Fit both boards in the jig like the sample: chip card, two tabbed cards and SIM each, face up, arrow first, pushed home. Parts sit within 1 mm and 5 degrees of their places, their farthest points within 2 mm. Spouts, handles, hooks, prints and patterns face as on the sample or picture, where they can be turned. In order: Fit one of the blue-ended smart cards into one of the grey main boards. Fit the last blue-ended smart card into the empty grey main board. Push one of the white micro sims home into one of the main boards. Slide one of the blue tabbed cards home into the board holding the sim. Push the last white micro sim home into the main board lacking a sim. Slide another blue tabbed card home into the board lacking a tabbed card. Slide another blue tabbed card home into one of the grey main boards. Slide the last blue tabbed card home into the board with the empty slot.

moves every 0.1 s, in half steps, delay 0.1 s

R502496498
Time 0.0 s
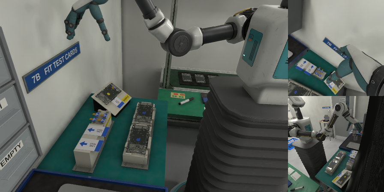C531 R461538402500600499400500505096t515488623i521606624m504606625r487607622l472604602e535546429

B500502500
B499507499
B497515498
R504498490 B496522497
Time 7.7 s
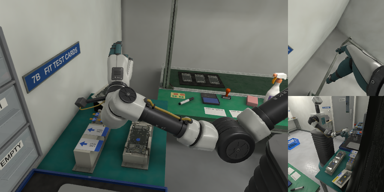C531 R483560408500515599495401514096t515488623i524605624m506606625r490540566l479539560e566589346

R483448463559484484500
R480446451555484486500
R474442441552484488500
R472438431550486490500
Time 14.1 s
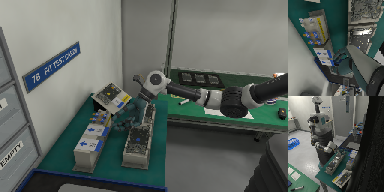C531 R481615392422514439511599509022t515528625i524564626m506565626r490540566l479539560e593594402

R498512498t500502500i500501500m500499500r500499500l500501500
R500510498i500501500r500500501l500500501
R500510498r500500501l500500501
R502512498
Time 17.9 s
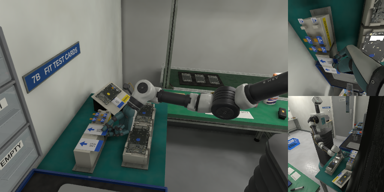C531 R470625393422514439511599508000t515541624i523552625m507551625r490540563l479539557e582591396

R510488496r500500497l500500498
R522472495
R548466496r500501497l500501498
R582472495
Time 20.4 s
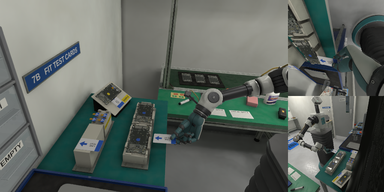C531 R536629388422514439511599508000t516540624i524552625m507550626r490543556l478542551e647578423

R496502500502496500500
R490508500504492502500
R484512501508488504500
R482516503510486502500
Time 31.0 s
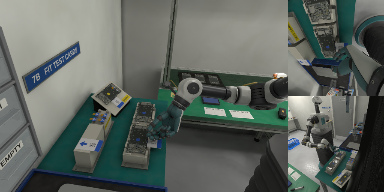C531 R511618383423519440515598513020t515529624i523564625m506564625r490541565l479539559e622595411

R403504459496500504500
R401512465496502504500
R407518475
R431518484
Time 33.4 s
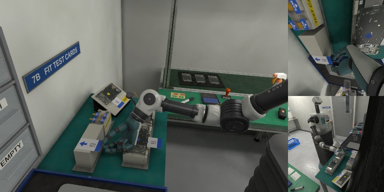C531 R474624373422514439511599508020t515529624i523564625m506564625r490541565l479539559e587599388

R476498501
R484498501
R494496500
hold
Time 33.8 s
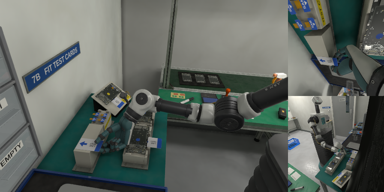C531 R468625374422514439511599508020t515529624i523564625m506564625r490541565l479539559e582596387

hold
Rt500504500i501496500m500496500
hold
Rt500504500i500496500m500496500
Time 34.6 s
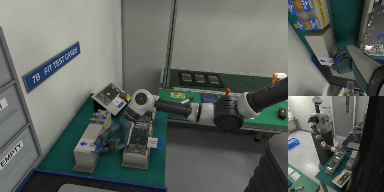C531 R468625374422514439511599508007t516536624i524558625m506557625r490541565l479539559e582596387

Rt499504500i500495500m500495500
Rt499504500i500495500m500495500
Rt500504500
Rt501504498i499498499m500499499
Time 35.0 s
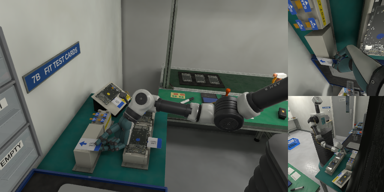C531 R468625374422514439511599508000t515539625i524553626m507552626r490541565l479539559e582596387

Rt501511496i498496498m499496498r500500498l500501498
Rt502517493i498493497m499493496r500500497l501500497
Ri498493497m499493496l501501497
Rt502516494i498492497m499492496r500500497l501501497
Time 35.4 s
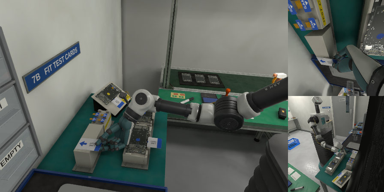C531 R468625374422514439511599508000t515541624i524552625m506552625r490541563l479539557e582596387

Rr500500497
Rl500500498
Rr500501497l500500498
hold
Rr500501497l500501498
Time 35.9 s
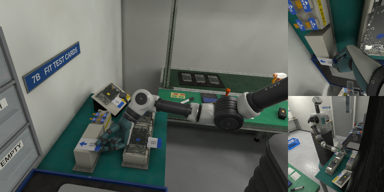C531 R468625374422514439511599508000t515541624i524552625m505552625r490541559l479540553e582596387

hold
R508488500
R522472505r500501499l500501499
R545466524
R570474550
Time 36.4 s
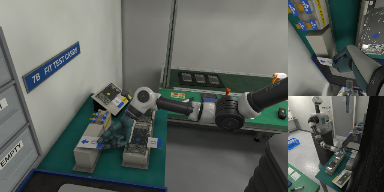C531 R471622375422514439511599508000t515541624i524552625m505552625r490542557l478541551e583597388

R586486569
R590490575
R589494577
R588498575
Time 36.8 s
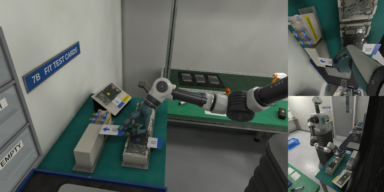C531 R489619390422514440511599508000t515541624i524552625m505552625r490543556l478542551e599597401

R589502577
R588502575
R587502577
R589502577
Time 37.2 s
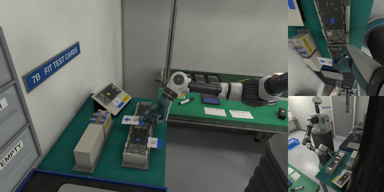C531 R508620407422514439511599508000t515541624i524552625m505552625r490543556l478542551e618590416

R589502577
R589502577
R590510573
R590524565
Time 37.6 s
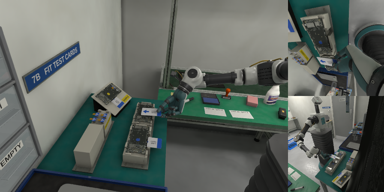C531 R527621423422514439511599509000t515541624i524552625m505552625r490543556l478542551e635574428

R580532551t501515494i498491496
R559528534
R535518517
R514506504
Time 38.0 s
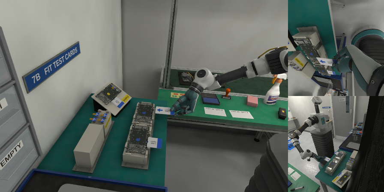C531 R542628433422514439511599508000t515541624i524551625m505552625r490543556l478542551e643561433

R502500498
hold
hold
R496498500498496500500
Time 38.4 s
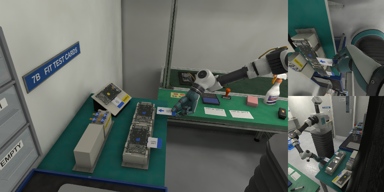C531 R542629434422514439511599508000t515541624i524551625m505552625r490543556l478542551e644561433

R492504502496492498500
R486512504496488496500
R482518503494486492500
R484518501494488488500
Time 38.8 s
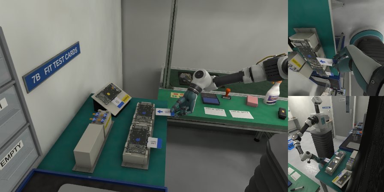C531 R541631435426513434512599507000t515541624i524551625m505552625r490543556l478542551e641569430

R488514500495494484500
R494506498497498484500
R496502498498500486500
R500500498498500492500
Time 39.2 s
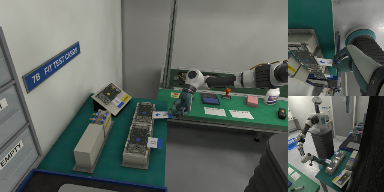C531 R539634435431518430522597503000t514541624i524551625m505552625r490543556l478542551e633577427

R500498498
hold
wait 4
R498496498
hold
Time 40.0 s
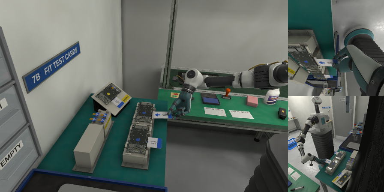C531 R539634435431519430524597503000t514541624i524551625m505552625r490543556l478542551e631578426

Ri498493497m500491495
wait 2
R498498498
R496498498
R494498498
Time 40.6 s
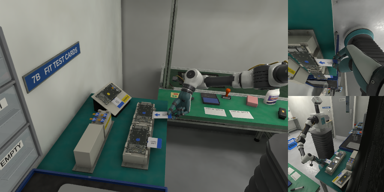C531 R538634435431519430524597503000t514541624i524551625m506552625r490543556l478542551e631578426

R492498498
R494498498502500500500
R498496498502504502500
R500496498502508504500
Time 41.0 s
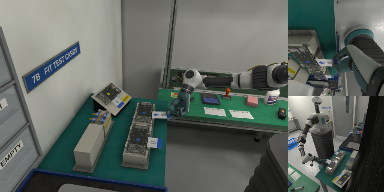C531 R537635435431519431524597503000t514541624i524551625m506552625r490543556l478542551e629579426

R500496496504512502500
R498496492504512502500
R498496492502512500500
R496496492502512500500
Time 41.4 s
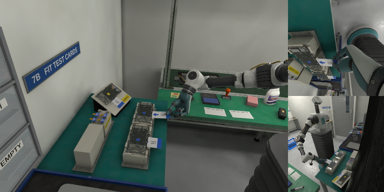C531 R536634435425519437522597503000t514541624i524551625m506552625r490543556l478542551e633577427

R494494492502510498500
R494494494
R492494498500500498500
R494496500500496498500
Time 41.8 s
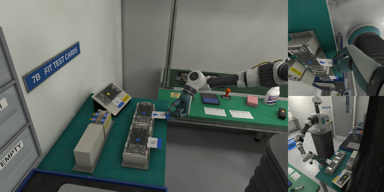C531 R536634434422521441524597503000t514541624i524551625m506552625r490543556l478542551e636575427

R494496498
hold
hold
hold
Rt504524489i496488495m499487493
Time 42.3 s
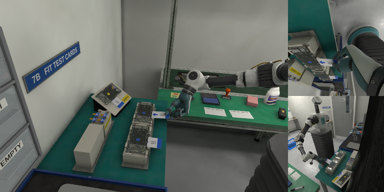C531 R536634434423521440524597503000t514541624i524551625m506552625r490543556l478542551e635576427

Rt506531484i495485493m499484490
R492496498t506532483i496484492
R488496498500498498500i495484492
R486494498m497484490
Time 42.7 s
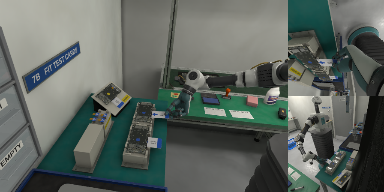C531 R535634434423521440525597503000t514542624i525550625m507552625r490543556l478542551e634576427

R486494498
R488496496500498500500
R488496496
hold
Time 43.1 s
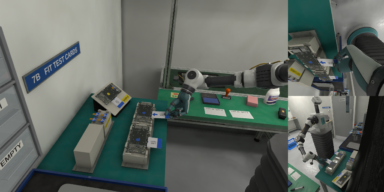C531 R535634434424522439526597504000t513542623i521551625m507552625r490543556l478542551e633577427

hold
R486496496
R482494495t508531484m498482489
R480494495
R478494495
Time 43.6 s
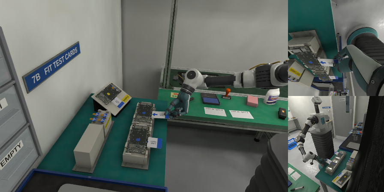C531 R534634434425523438526597504000t512542623i521551625m506552625r490543556l478542551e632577426

Rt507531483m499484490
hold
hold
R476494495
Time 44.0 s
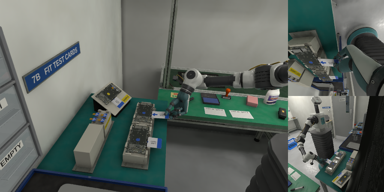C531 R534634434425523438526596504000t511543623i521551625m505553625r490543556l478542551e631578426

R474492495
R480494495
R488494496
R490496494
